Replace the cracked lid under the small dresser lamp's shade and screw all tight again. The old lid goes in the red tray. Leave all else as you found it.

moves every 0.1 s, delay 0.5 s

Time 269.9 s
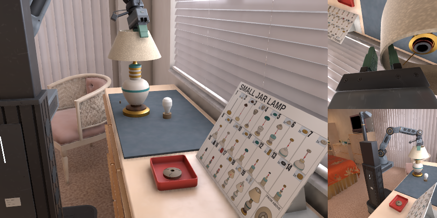C519 R477535567523590462451544576028e395476542

R494477509500500500528
R496481507
R500487504500499501500
R509491499501498502500
R519493493502496503500
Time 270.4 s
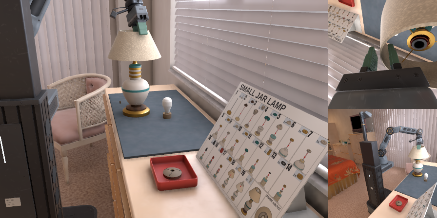C519 R476530570523590463451544576028e394475542

R531495488505492506500
R540499484508487508500
R545508480510482510500
R546519478513479511500
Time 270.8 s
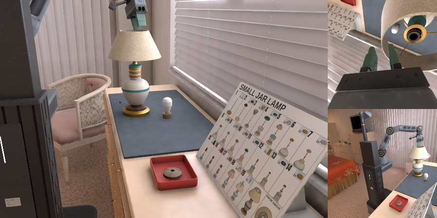C519 R476523571522590464450543575034e395476543

R541532480516476511500
R532543483518473510500
R520552487519471507500
R511558491521471506500
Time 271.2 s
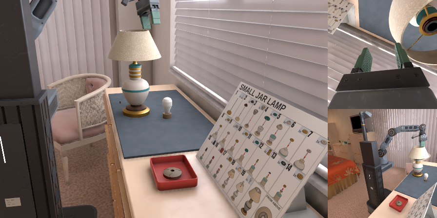C519 R492523565517596477432528568056e407482541

R504560495521472504500
R500561497521473502500
R497561499521476500500
R497561501520479499500
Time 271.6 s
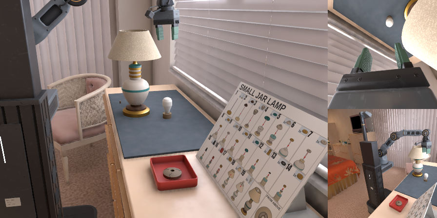C519 R506540557505600507408502539056e421492535

R499557504517483497500
R500551507513487497500
R500542509509490498500
R500533511506493498500
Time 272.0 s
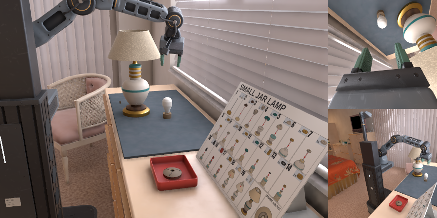C519 R507566556493593537400492500056e428501529

R499522511504497499500
R499513508
R499505504
hold
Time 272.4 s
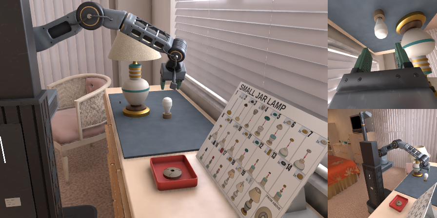C519 R507589558486584553403498477056e436514527

hold
R500500500
R500501501
R499504503
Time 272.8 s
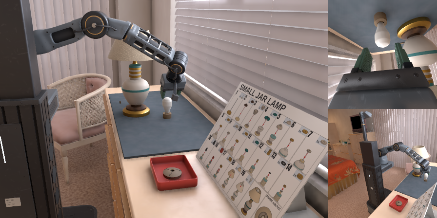C519 R506595562485582555403500475056e438518528

R498509506
R497516510500499500500
R496520514
R496521514
R496520513
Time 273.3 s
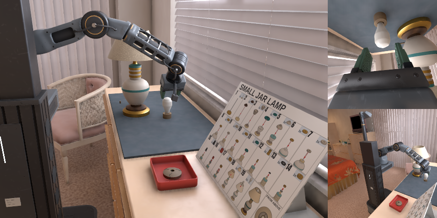C519 R506596562485582555403500475056e437518528

R497515510
R498509507
R499504503
hold
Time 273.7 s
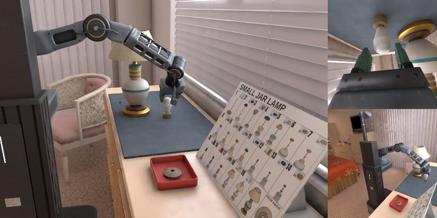C519 R505603567485582555404500474056e439522531

hold
R500500500500500500483
hold
hold
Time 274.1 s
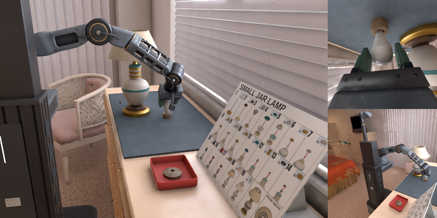C519 R504608571485582555404500474056e439525533

hold
hold
hold
hold
hold
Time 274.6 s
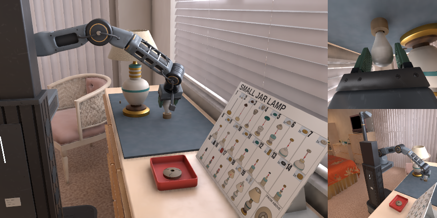C519 R504609571485582555404500474047e439525533

R500493500
R500484499
R500473499
R502466498
R508460494
R514456490
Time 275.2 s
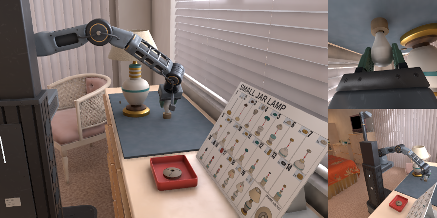C519 R504608571485582555403500474044e439524533

R515449488500501500500
R512444490
R506441494
R501439497
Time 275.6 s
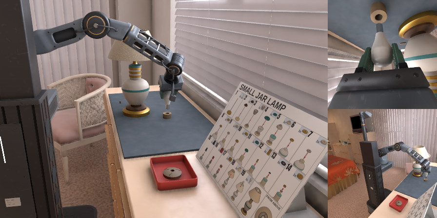C519 R505594569485582555403500474044e437517532

R496439500500501500500
R492439502
R488440504
R486441506
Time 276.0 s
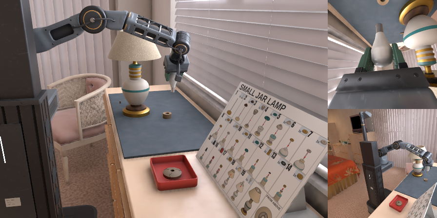C519 R510573565486582555403500475044e436514530

R483442508500501500500
R480442510
R474446513
R470449515500500501500
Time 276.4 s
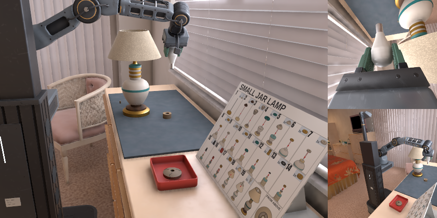C519 R507544566486582555403500476044e430503529

R464458518
R459467520
R457481521500501500500
R458495520
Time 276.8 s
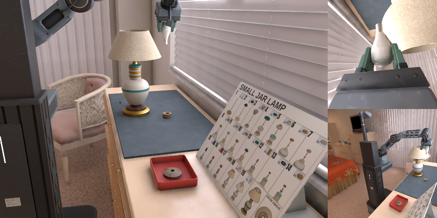C519 R498519570487582555403500477044e422493531

R464504518
R470508515
R479508510
R486505506
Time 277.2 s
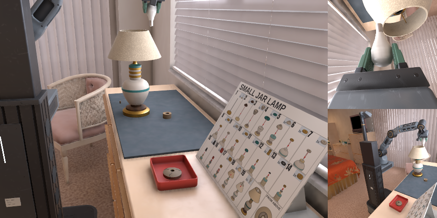C519 R481505579487582555402500478044e407480532

R494502503
R499501501
hold
hold
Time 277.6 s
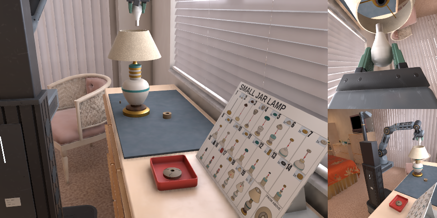C519 R469507585487582555402500478044e396474532

R500505499
R500512499
R499520500501500500500
R499526500
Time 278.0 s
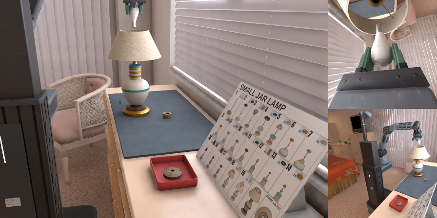C519 R467508586487582555402500478044e393473532

R500527500
R500525500
R500519500
R500512500
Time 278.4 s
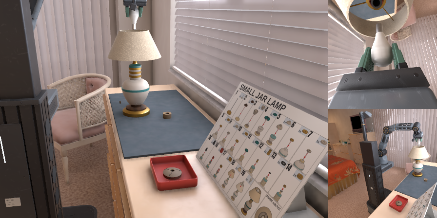C519 R467513586487582556402500478044e393473531

R500505499
hold
hold
hold
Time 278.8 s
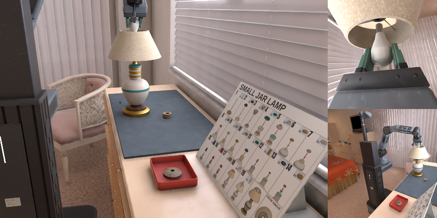C519 R466524586487582556402500478044e393473532

R500500501
R500502501
R500504500
R500506500
R500505500
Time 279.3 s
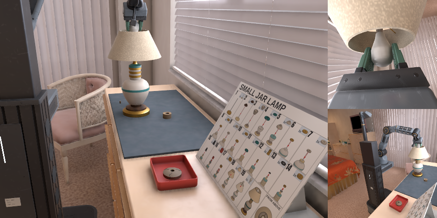C519 R467525586487582556402500478044e393473532

R500505500
R500506500
R500506500
R500505500
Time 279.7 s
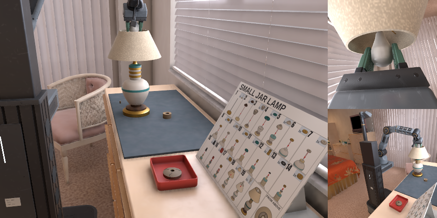C519 R467526586487582556402500478044e394473532

R500505500
R500505500
R500505500
R500505499
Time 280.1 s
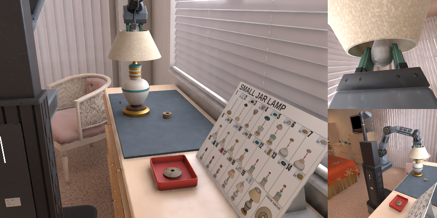C519 R467529586487582556402500478044e394473532

hold
R500500500
hold
hold
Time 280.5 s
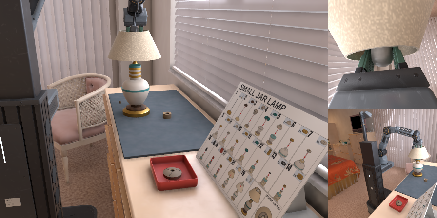C519 R466531586487582556402500478044e394473532

hold
R500500500500500500500
hold
R501500500500507500500
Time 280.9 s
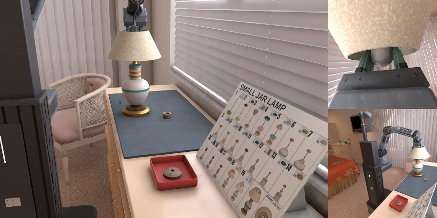C519 R466531586487582556402500478044e394473532

R502500500500522500500
R503501500500533500500
R503501500500537500500
R503501499499537500500
R503501499500537501500
R502501499500536501500
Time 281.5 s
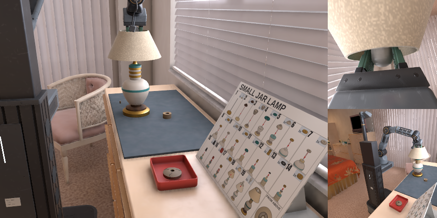C519 R467531586496582557400500493044e391472531

R502501498500536501500
R502501498500535501500
R501501498500534501500
R501501498500534501500
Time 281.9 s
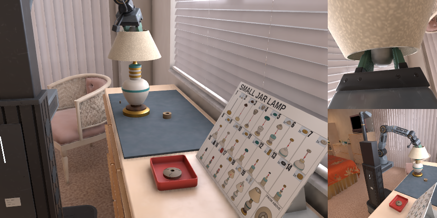C519 R468531586527582551411500546044e380468528

R500501498501535501500
R500501498501535500500
R500501498501536501500
R500501498501535501500
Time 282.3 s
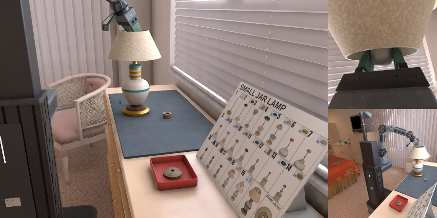C519 R469531585549582530447501585044e375467528

R499501499501522500500
R499500500501508500500
hold
hold
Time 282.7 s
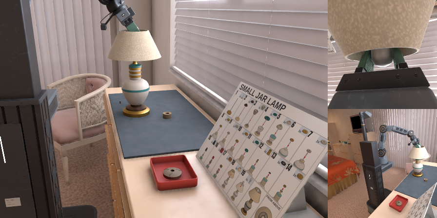C519 R469531584558582501497501600044e377468532

R499501500501500500514
hold
hold
hold
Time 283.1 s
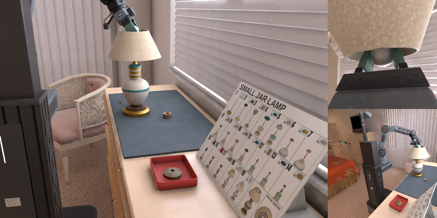C519 R469531583557582490516500599044e379469535

R500500500
hold
R500500500498498502500
R499501500491485508500
R499502500484471513500
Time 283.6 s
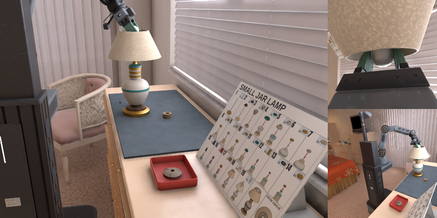C519 R469531584557581491516500599055e379469534

R499501500482463516500
R499501501482461516500
R499501500484460516500
R498502500486459516500
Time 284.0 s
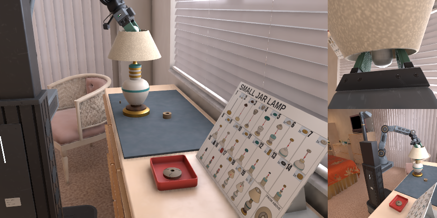C519 R469531584555583491512503599058e379469535

R498502500489458515500
R499501500491458515500
R499501500493457514500
R498501500495457514500
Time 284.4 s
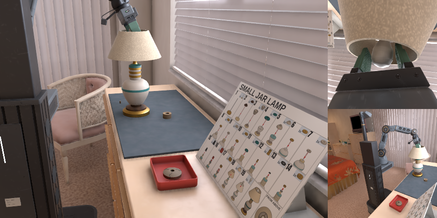C519 R469531584541591494464523590058e382470536

R498501500497457514500
R499501500499457513500
R499500501499456507500
R499500500500456502500
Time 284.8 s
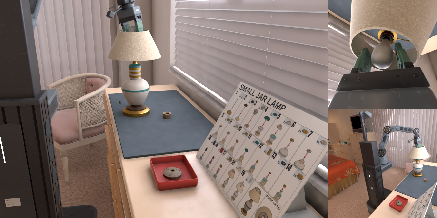C519 R468532583519598497410519540058e389473538

R499500500500457500500
R500500500500457500500
R500500500500456500500
R500500500500456500500
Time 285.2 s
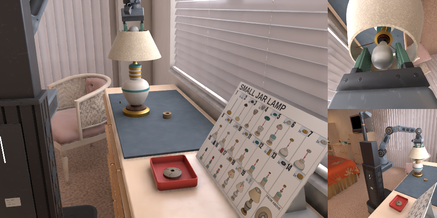C519 R467533584501600500403501476058e395475540

R500500500500456500500
R500500500500457500500
R500500500500457500500
R500500500500460500482
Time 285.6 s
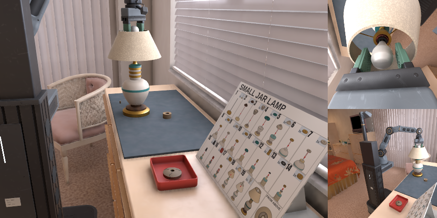C519 R467532584500600500438500422058e395475540

R500500500500475500500
R500500500500491500500
hold
hold
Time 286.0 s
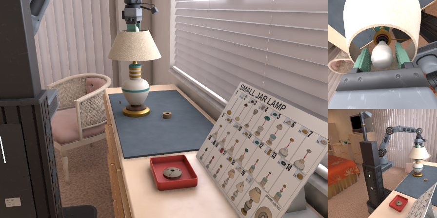C519 R467533584500600500498500400058e395475540

hold
R500500500500504500500
R500500500500525500500
R500500500500548500500
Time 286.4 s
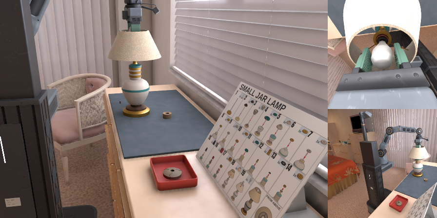C519 R467533584500600500529500404044e395475540

R500500500500558500500
R500500500500560500500
R500500500500560500500
R500500500500560500500
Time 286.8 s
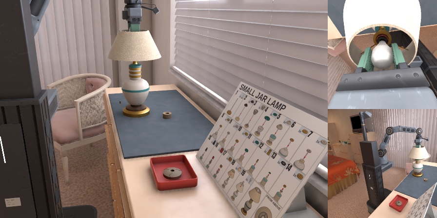C519 R467533584500600500522500403044e395475540

R500500500500559500500
R500500500500560500500
R500500500500561500500
R500500500500560500500
